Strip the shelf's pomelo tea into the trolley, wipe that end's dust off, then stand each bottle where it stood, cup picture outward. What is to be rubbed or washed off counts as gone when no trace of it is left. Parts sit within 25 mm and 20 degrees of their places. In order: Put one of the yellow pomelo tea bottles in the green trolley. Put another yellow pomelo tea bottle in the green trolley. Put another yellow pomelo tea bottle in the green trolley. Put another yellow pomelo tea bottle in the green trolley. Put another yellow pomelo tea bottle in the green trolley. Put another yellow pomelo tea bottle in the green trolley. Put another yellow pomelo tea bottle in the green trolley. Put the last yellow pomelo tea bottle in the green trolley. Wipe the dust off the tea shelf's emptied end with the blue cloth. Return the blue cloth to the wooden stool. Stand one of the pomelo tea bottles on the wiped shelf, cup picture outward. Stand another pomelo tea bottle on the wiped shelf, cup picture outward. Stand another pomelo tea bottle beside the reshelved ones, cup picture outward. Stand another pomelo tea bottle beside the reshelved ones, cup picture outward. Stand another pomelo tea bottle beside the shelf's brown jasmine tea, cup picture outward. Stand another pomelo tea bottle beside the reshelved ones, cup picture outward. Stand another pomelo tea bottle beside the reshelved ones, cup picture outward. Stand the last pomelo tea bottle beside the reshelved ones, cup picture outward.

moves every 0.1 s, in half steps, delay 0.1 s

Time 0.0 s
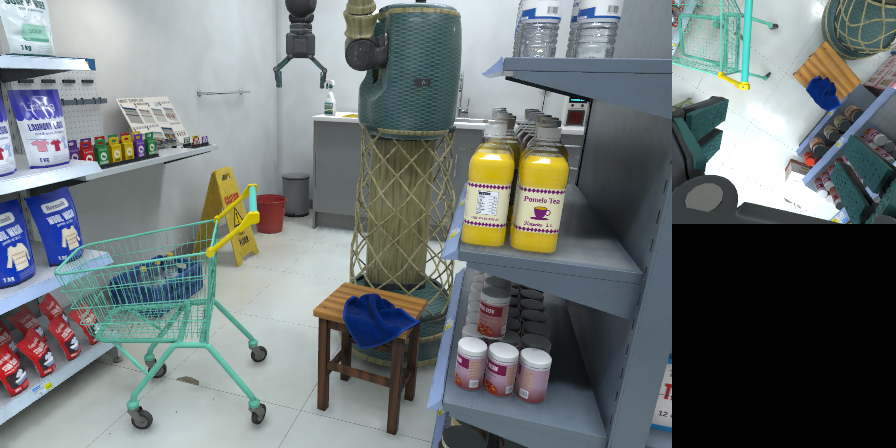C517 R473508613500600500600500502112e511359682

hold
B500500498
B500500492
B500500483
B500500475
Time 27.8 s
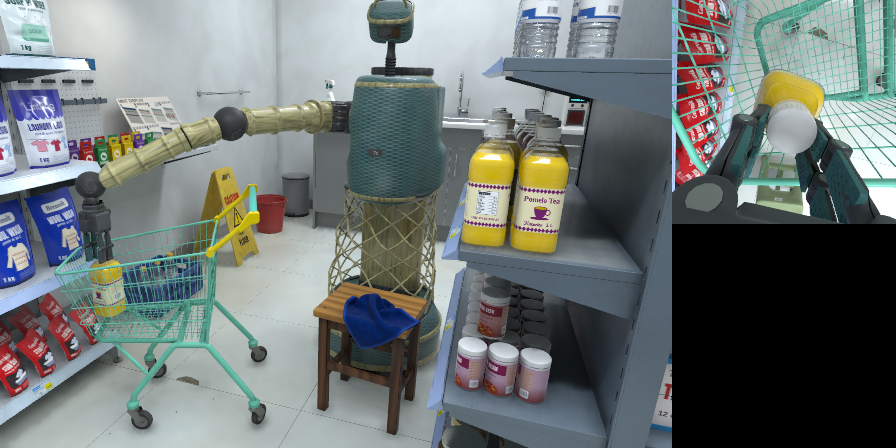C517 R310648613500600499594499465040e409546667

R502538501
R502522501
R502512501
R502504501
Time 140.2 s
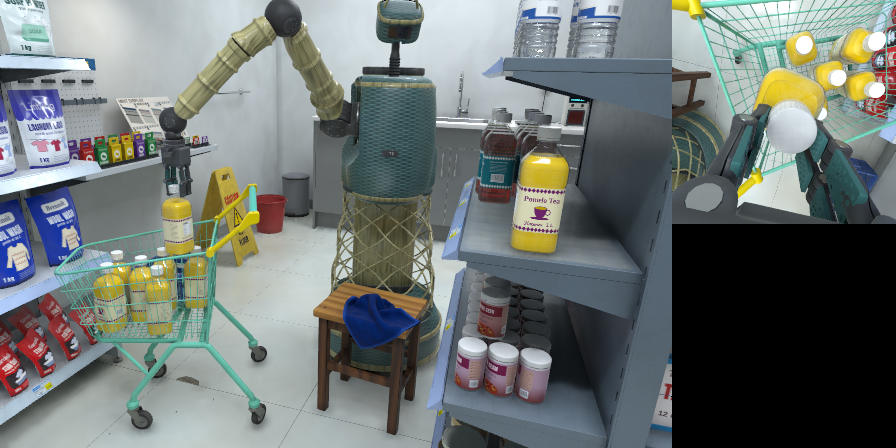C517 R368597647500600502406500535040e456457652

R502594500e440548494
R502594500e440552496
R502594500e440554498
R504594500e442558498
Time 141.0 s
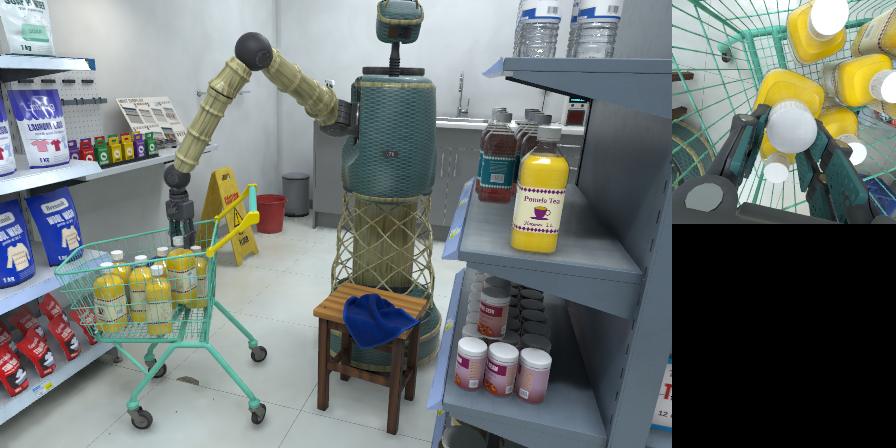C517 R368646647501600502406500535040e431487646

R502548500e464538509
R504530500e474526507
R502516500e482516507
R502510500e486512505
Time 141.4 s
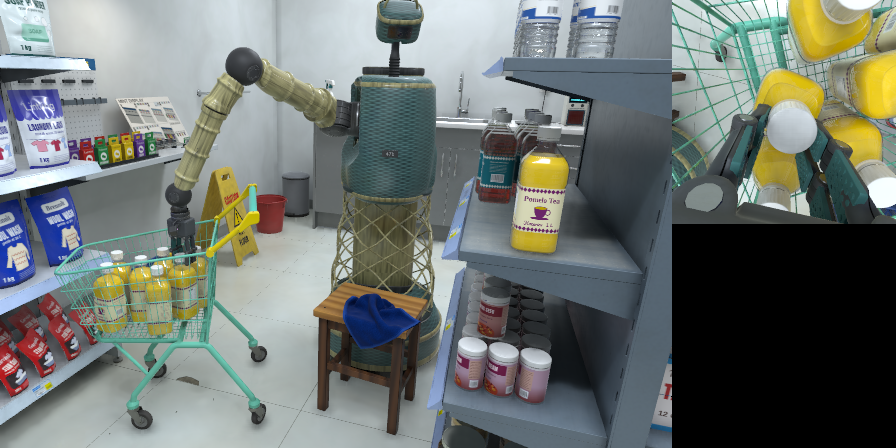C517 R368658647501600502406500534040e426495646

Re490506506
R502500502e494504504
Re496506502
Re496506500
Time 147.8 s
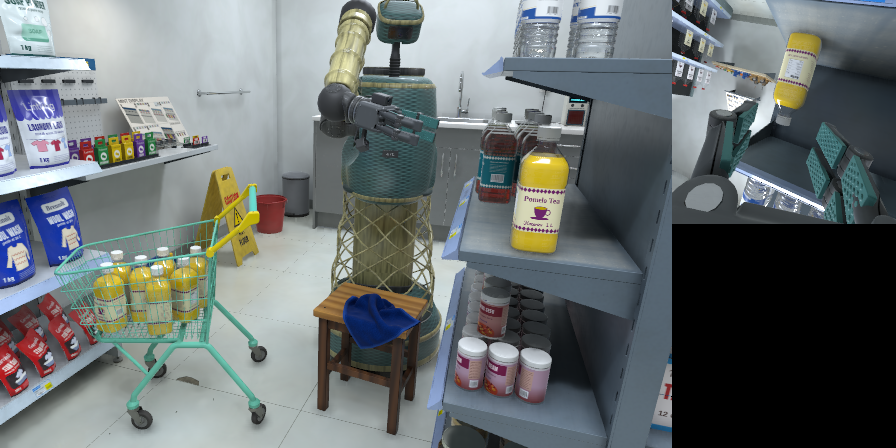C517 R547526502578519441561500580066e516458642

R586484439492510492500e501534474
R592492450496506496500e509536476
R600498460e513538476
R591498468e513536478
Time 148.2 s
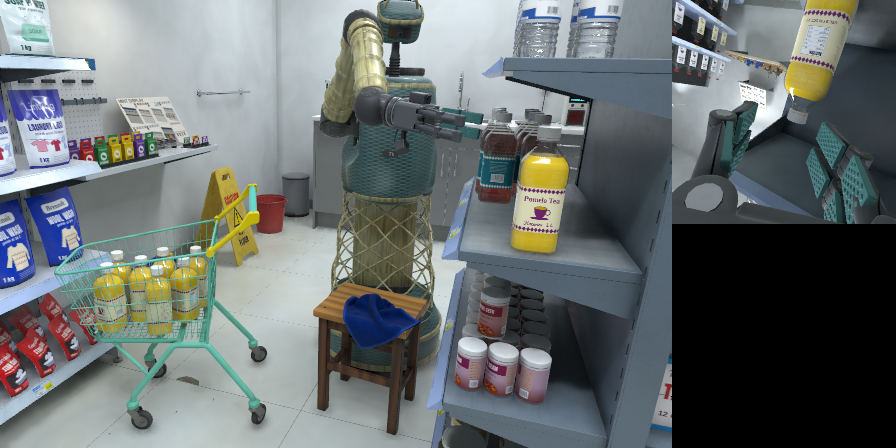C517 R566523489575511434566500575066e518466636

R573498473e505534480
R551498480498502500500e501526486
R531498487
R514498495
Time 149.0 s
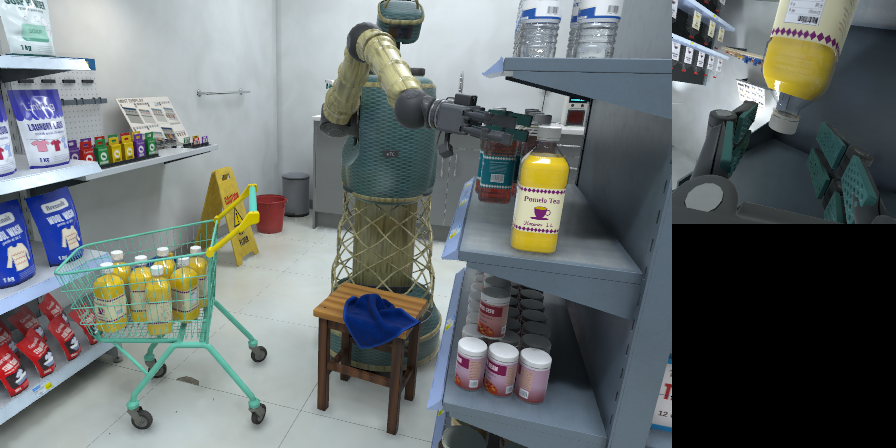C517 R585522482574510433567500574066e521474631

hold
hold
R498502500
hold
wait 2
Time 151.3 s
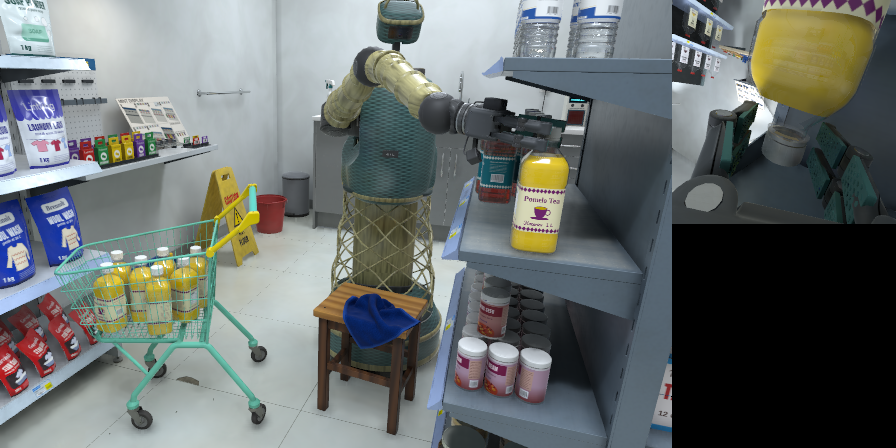C517 R596524471574510433567500574066e526492624

R502498502500500500460
R500500500500500500460
R500504500500500500490
R500504500500500500490
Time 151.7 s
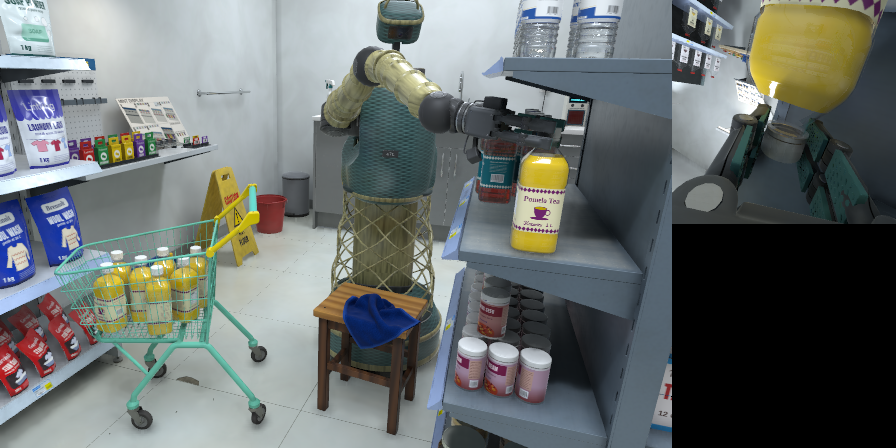C517 R596523471574510433567500574040e526491624

R500504500500500502490
hold
hold
R500502500
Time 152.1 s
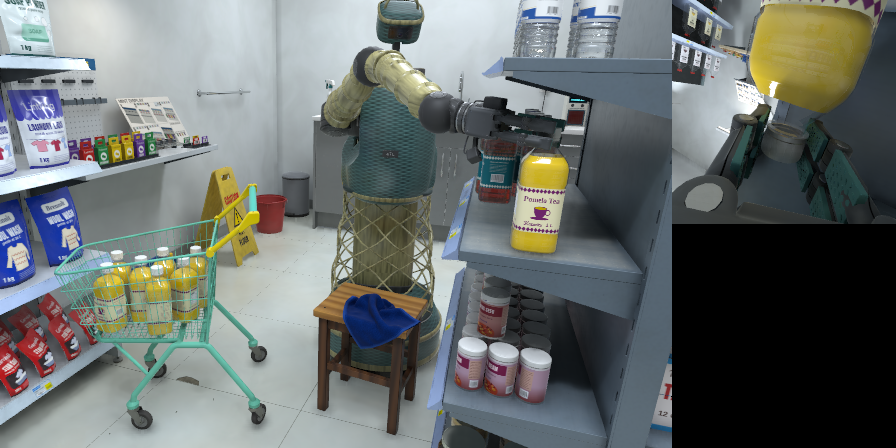C517 R596523471574510433567500574040e526492624

R500496500
R498490502
R482486507
R461484514
R437484524
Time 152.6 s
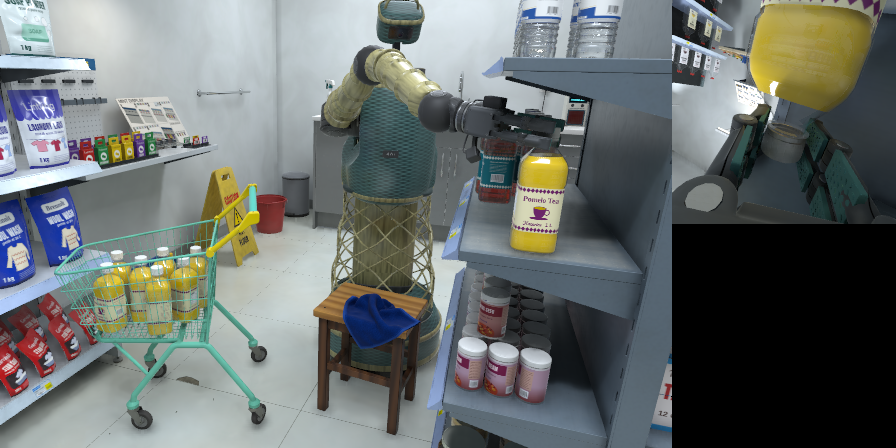C517 R595523472574511433567500574040e525490625

R425486529
R413486533
R403486536e431444521
R394486538
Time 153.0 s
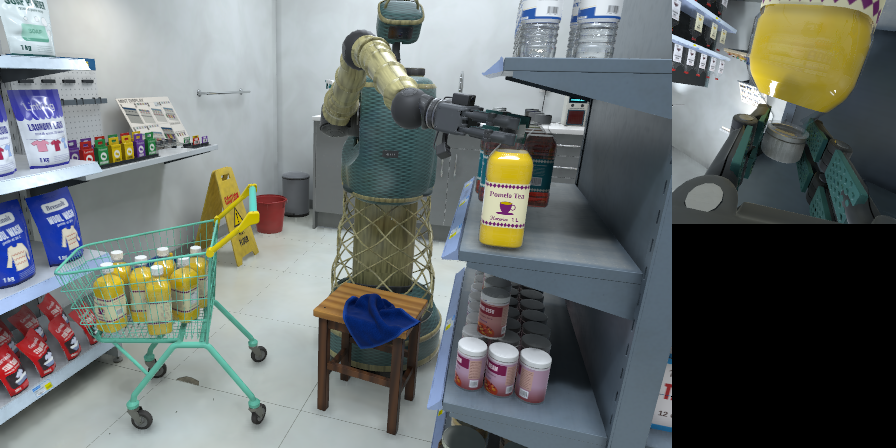C517 R577522478574511433567500574040e512475630

R392488538
R394490538
R396490538
R396490542500500500500
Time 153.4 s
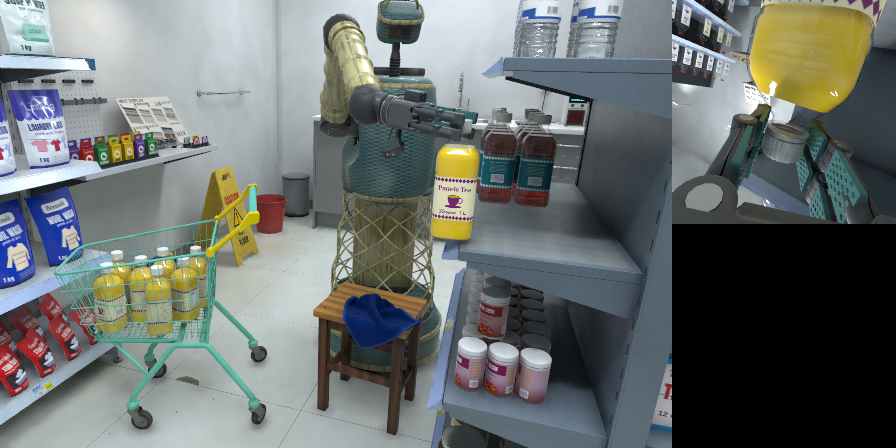C517 R556522485574511433567500574040e501468634

R398492546504502504500
R402496552508506510500
R408498560511508514500e470440551
R409502566517508519500e482438555
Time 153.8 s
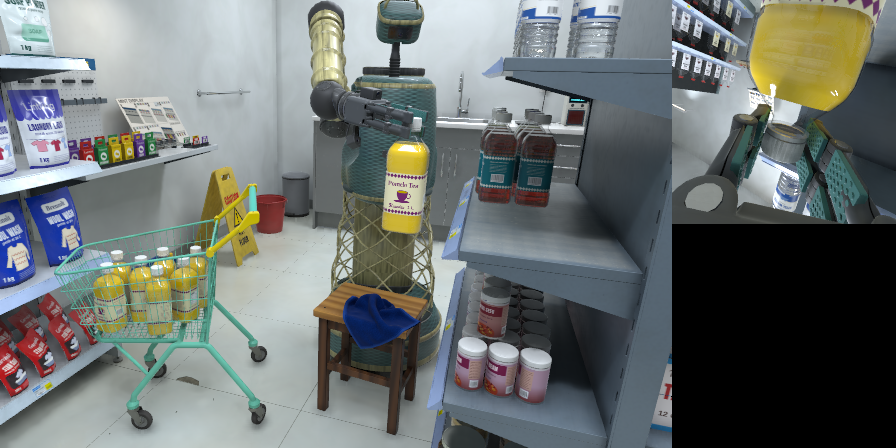C517 R532522496571518432570500572040e489454645

R409504568519508521500
R411504567519508521500
R411504567521510519500
R409504568521508519500
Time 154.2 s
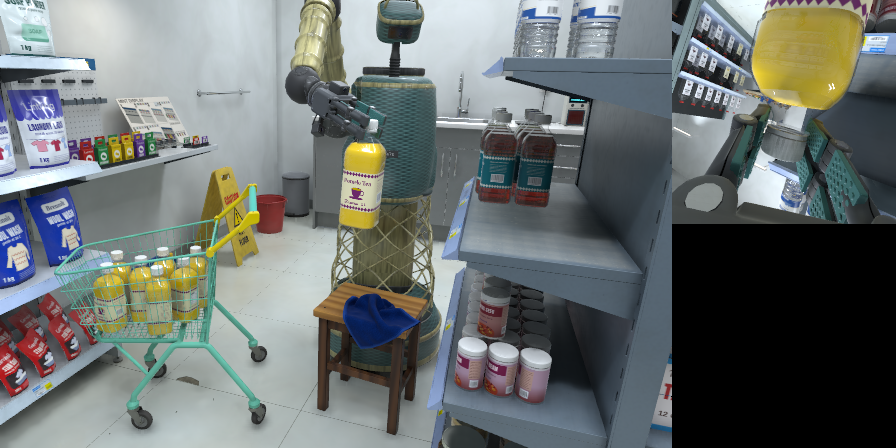C517 R514525509564535431574500568040e488445654

R411504569521508521500
R409506566521508521500
R409506566521506521500e525474529
R411506569523506519500e525480523
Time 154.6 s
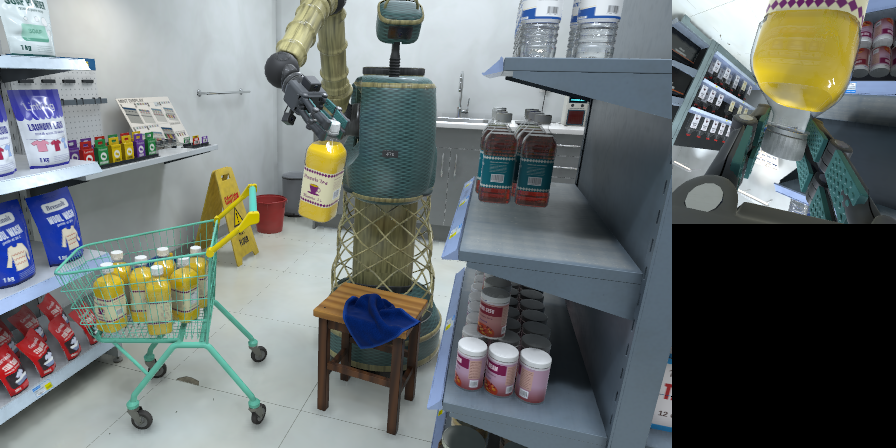C517 R492528525552556435578500562040e493436664

R409506570525506519500e531486517
R409504568525504521500e532490511
R409506568523502523500e530494505
R409506568525502521500e526498501
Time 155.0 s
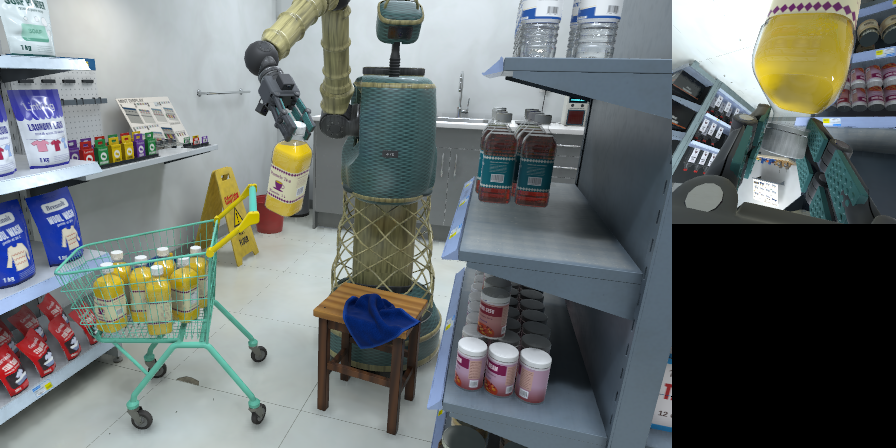C517 R475530538543571444580499560040e497434667

R409506568525500521500e522502497
R411512569525500521500e518506493
R411510571525500521500e514508489
R413510571523500519500e506508488
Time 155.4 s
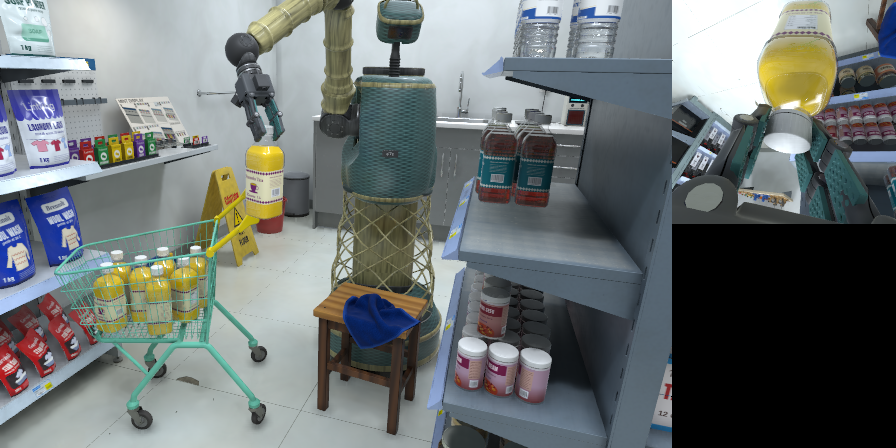C517 R455534553532584457580500559039e500433667

R413516571521500517500e499510486
R415524571519502515500e493510486
R415526569517502515500e488510488
R417528571518502513500e482510487
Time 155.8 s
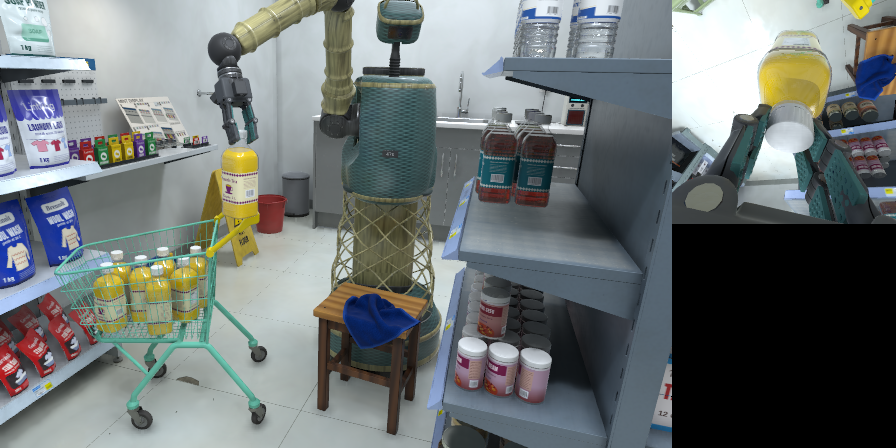C517 R434540570521594472581500559039e498435664

R417530571516502513500e481512485
R419532569516502513500e479514483
R421534569516502511500e477516481
R421536569514504511500e473518481
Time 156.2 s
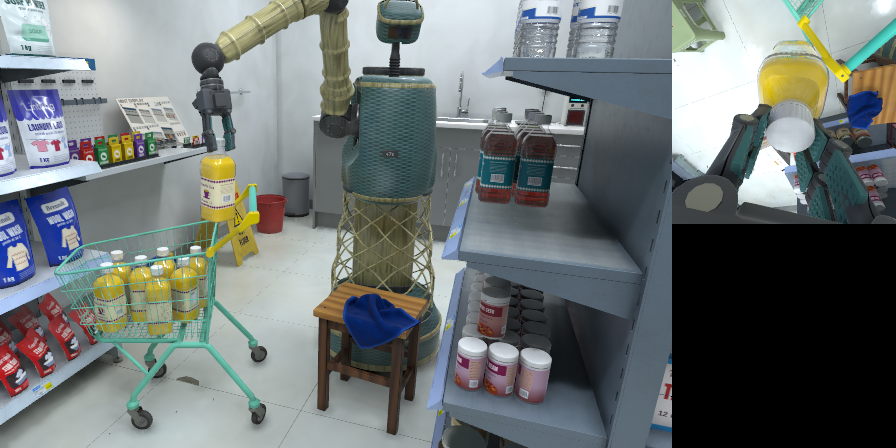C517 R416549585513597482581500558039e492438662

R421538569514504511500e471518481
R423538569514504511500e467520481
R423538567512504508500e463522481
R423540567512504508500e461524480
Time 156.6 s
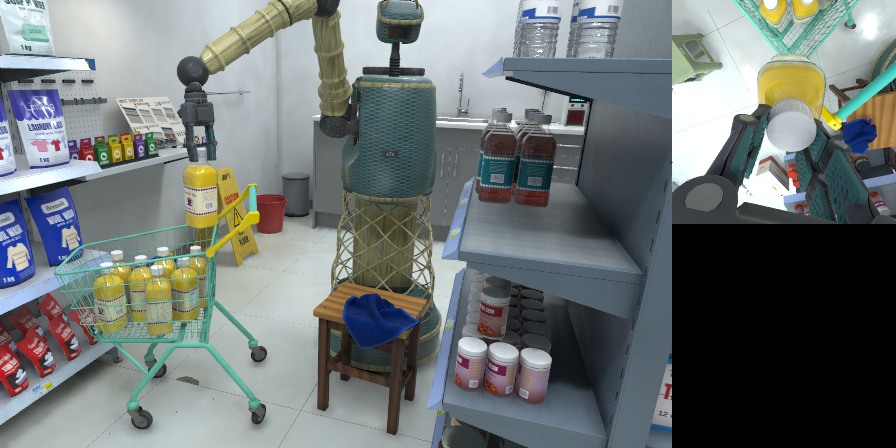C517 R401558597508599489583500556039e486440659

R427540565512504508500e459526480
R436538558510504508500e463526483
R448538546508504506500e467526483
R463534533508502504500e471524483
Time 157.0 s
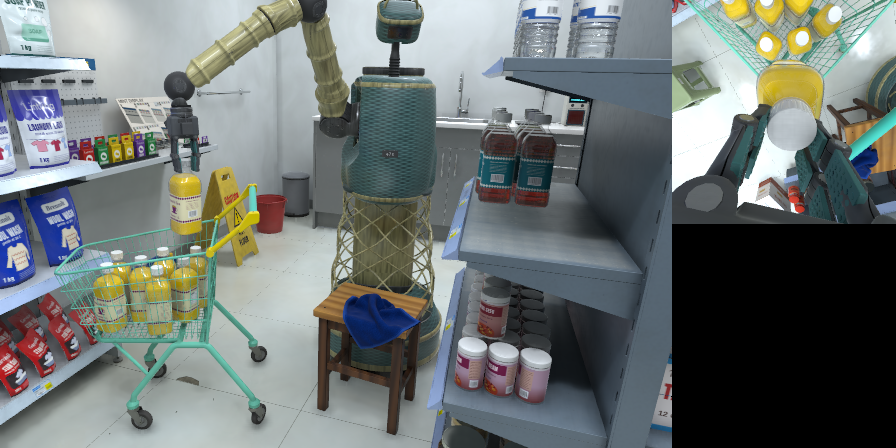C517 R386568611503600495584500554039e476445656

R477530523e479522483
R490522512504500504500e490516488
R498510506
R502498502
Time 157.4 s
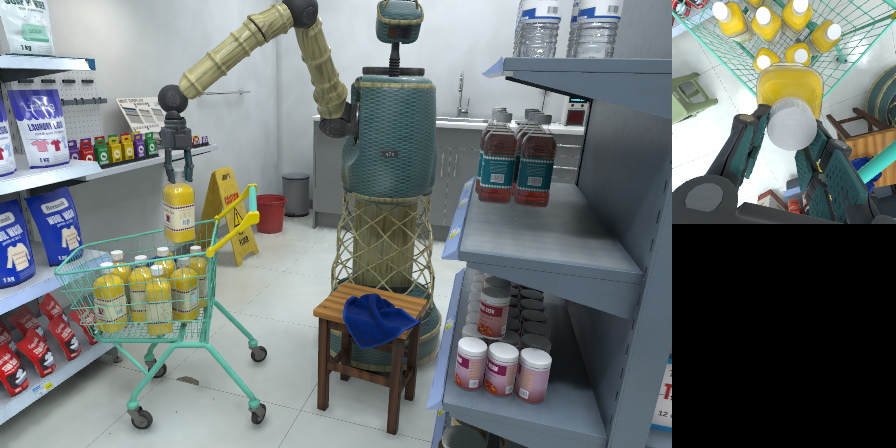C517 R379578616501600498585500553039e470449654

hold
hold
hold
R502490502
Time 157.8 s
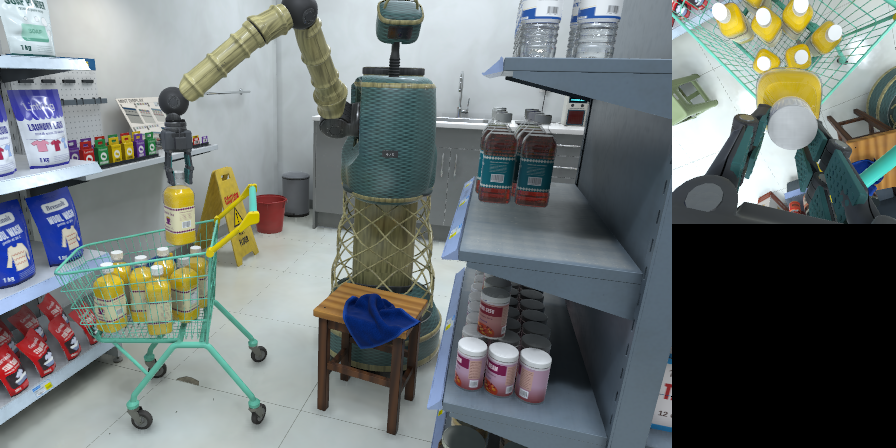C517 R379578616501600498585500553039e470450653

R502490502502500502500
R502496500
R504506498
R506524496
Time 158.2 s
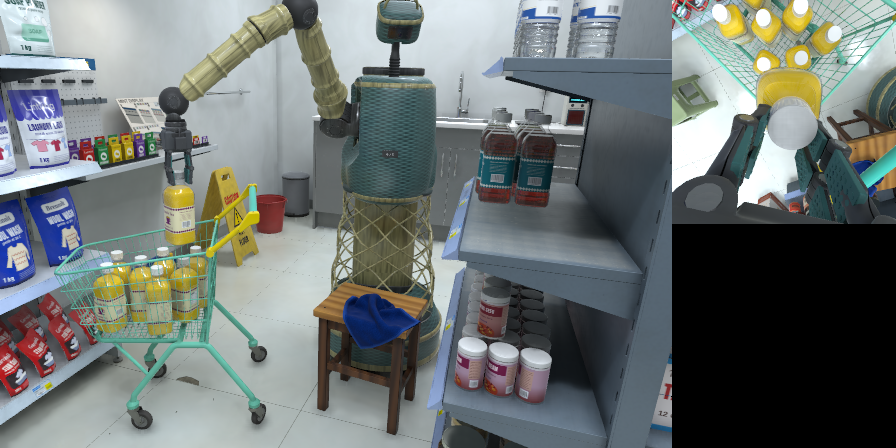C517 R379578616501600498585500553039e470450653

R508544492
R508566492e477534477
R506584494e465542475
R504592500e461548472
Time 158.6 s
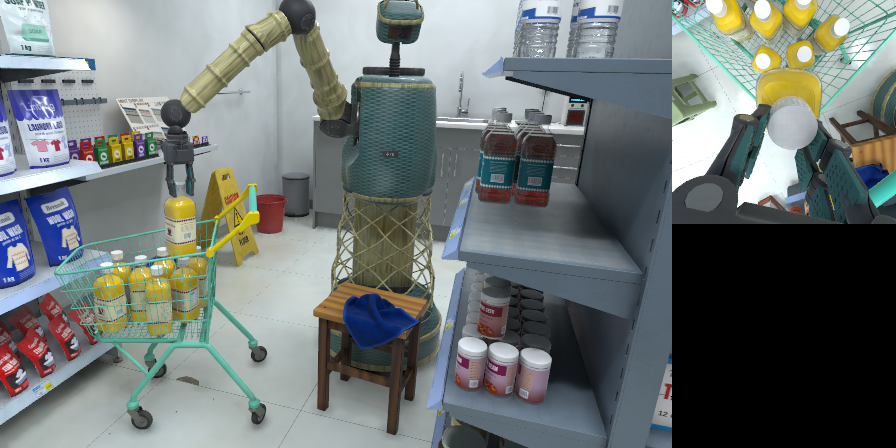C517 R381592614501600498585500553039e465458648

R504594500e461554472
R502594502e461558472
R502594502e461560472
R502594502e459562474
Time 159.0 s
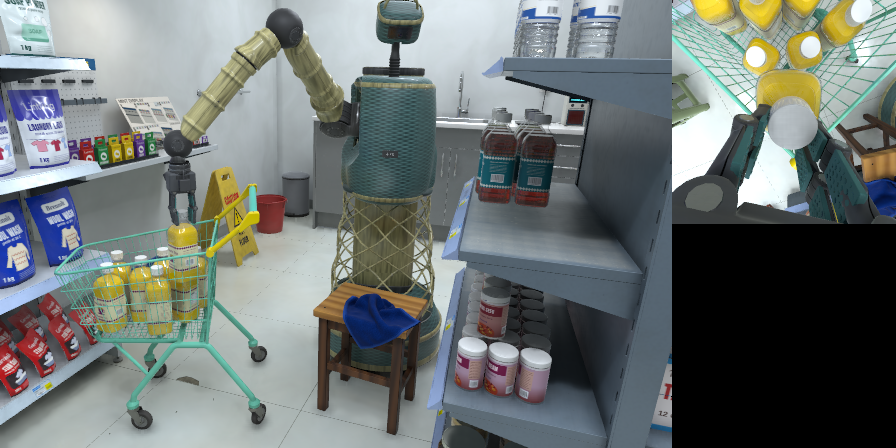C517 R381612614501600498585500553039e458466644

R502594500e461566476
R502594500
R504592502
R502586502e465566483
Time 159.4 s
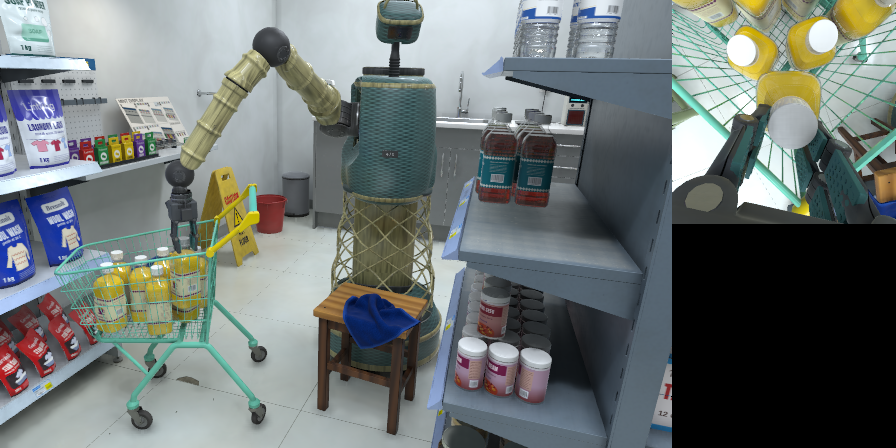C517 R381635614501600498585500553039e449481639

R502574502
R502558502
R502538500
R502522500
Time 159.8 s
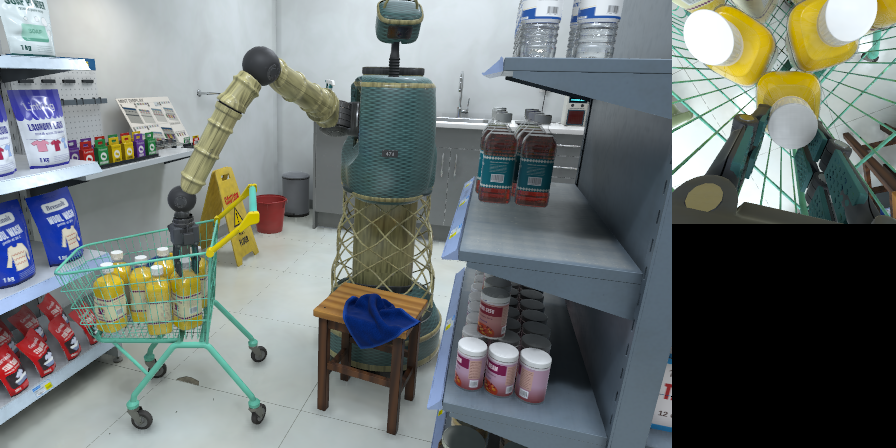C517 R381654614501600498585500553039e442494636

R502514502
R502506502
R502502502
hold
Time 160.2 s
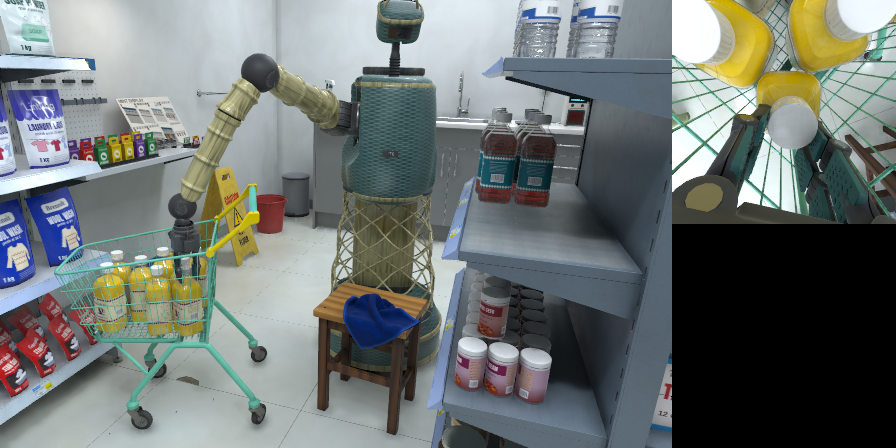C517 R381658614501600499585500553039e441498635

hold
hold
R502508502500500500516
hold
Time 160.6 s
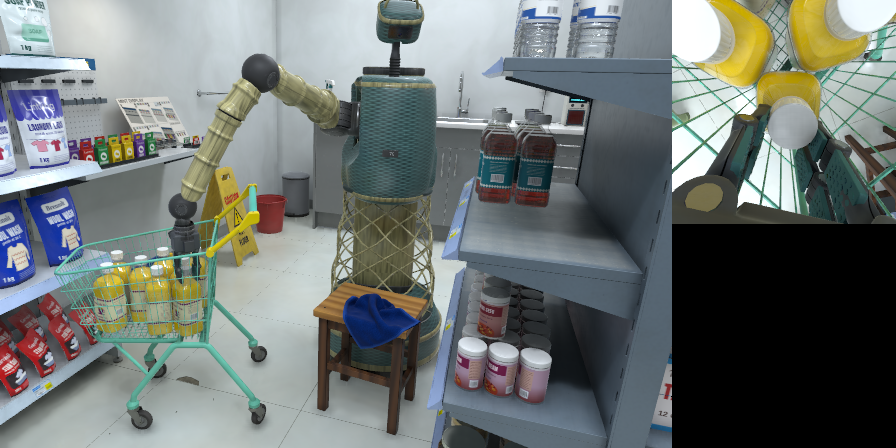C517 R381658614500600499585500553039e441498634

hold
hold
hold
hold
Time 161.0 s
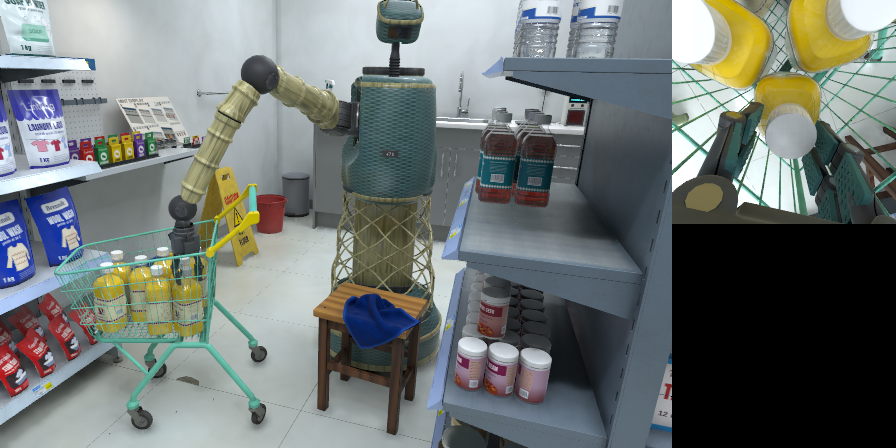C517 R381660614501600499585500553055e441499634

R500492500
R500482500
R500460500e504470510
R502436500
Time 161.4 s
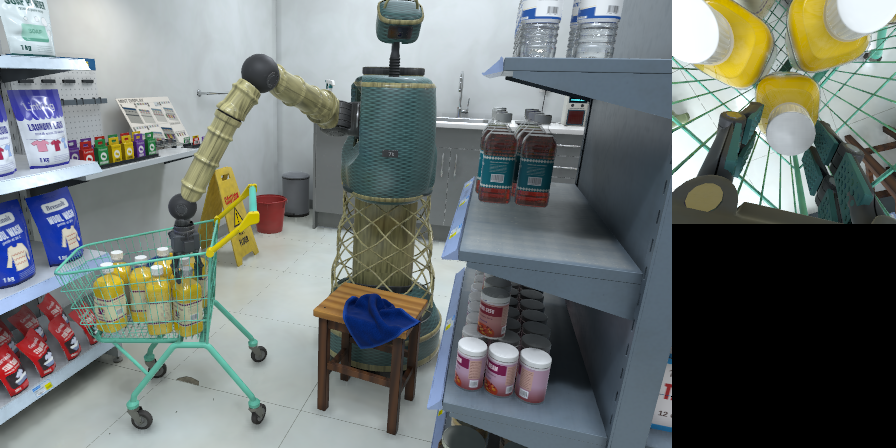C517 R381658614501600499585500553055e441498635

R502414500
R506398500500498498500e535426517
R516392501498492498500e533416527
R528394499496486498500e537412533
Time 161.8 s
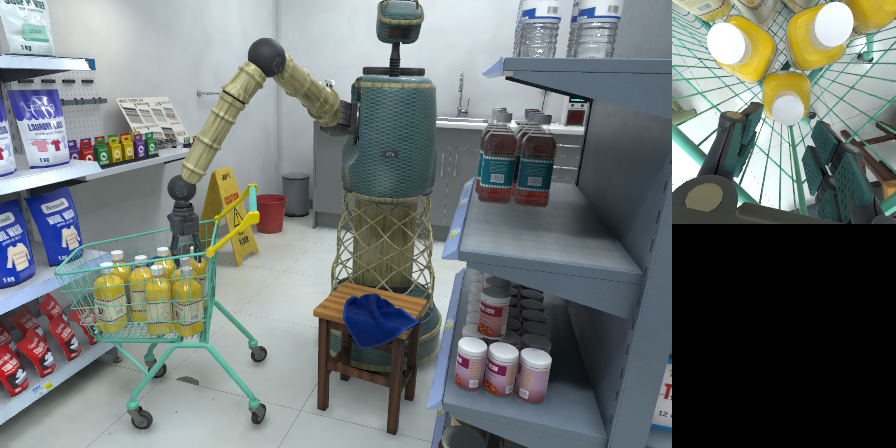C517 R381640614501600498585500553055e447484638

R538396498496480498500e541414536
R546396498498476496500e540416540
R546404498498476496500e538424542
R540416498496478496500
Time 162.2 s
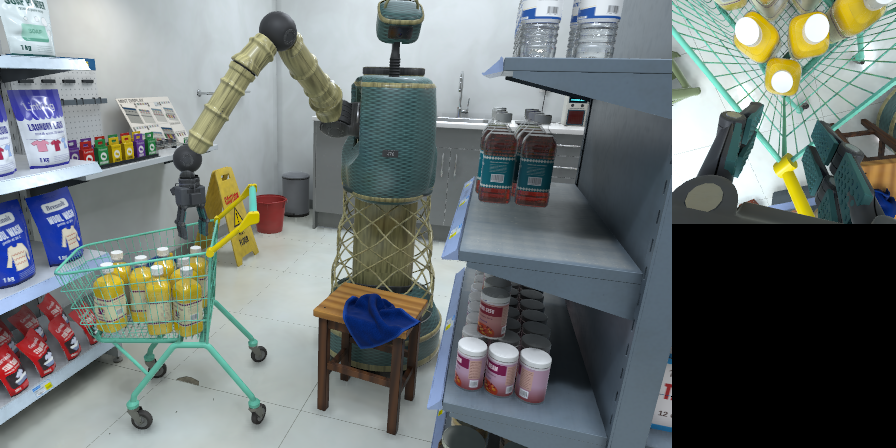C517 R390615614503600495575501566055e457460649

R532436499498482496500
R520458499500488496500e528474511
R512480498e518490499
R504492498e508498498
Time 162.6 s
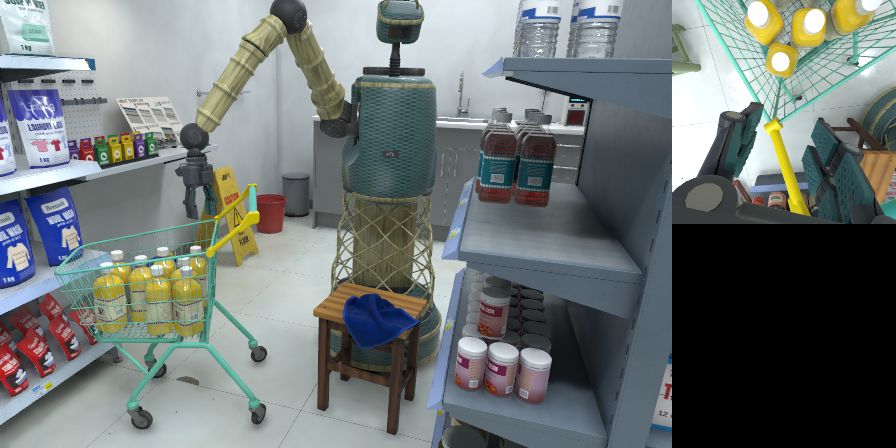C517 R396603614506600494567500574055e462454653

Re502500500
hold
hold
hold
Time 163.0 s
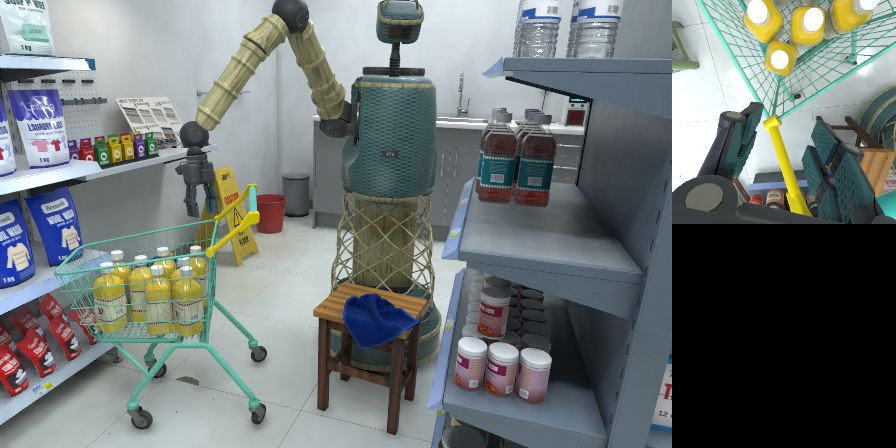C517 R396602613507600494567500574055e463453653

hold
B500500507
B500500518
B500500530
R504500496500498500500 B500500542
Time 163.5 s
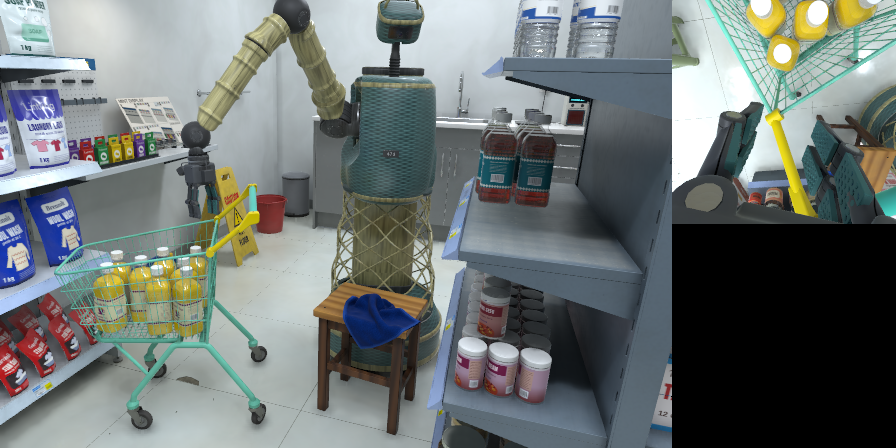C517 R401602608507600494564500577055e468453648

B500500553
R504498499 B500500562
R504498499500500502500 B500500569
B500500573
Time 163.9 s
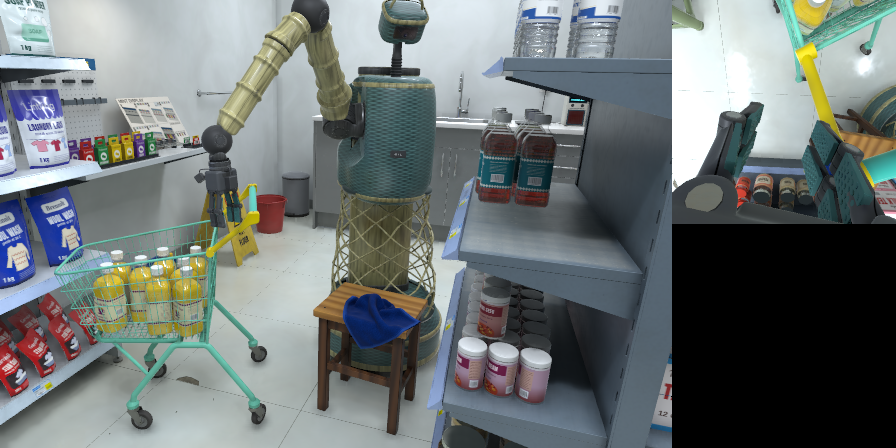C517 R429602583508600496550500587055e489453633

B500500575
B500500576
B500500574
B500500570
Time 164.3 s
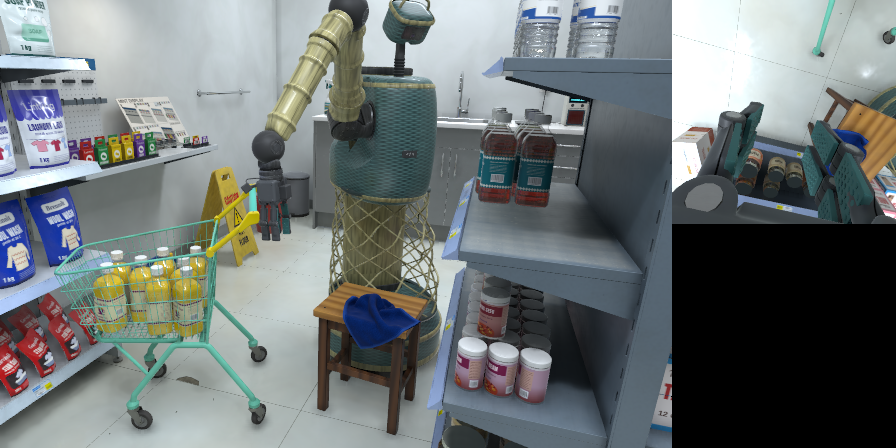C517 R471603558508600497529500596055e518454621

B500500563
B500500554
B500500544
R496498502 B500500533
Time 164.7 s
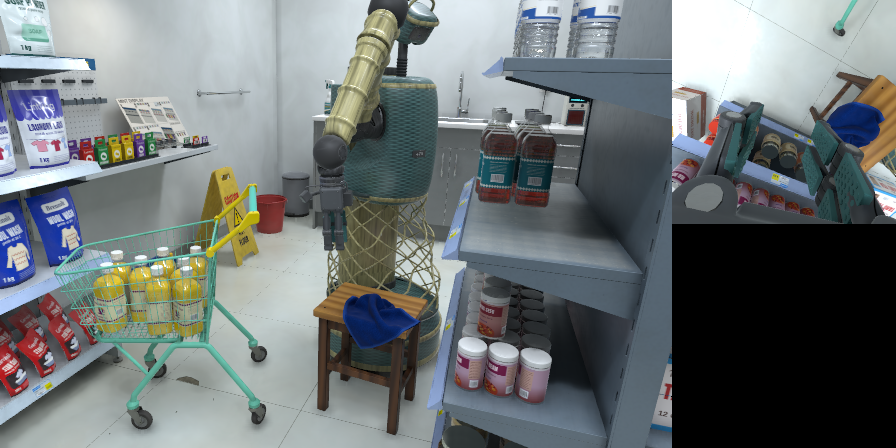C517 R505602547508600499512500599055e537454617

B500500520
hold
R496500502
hold
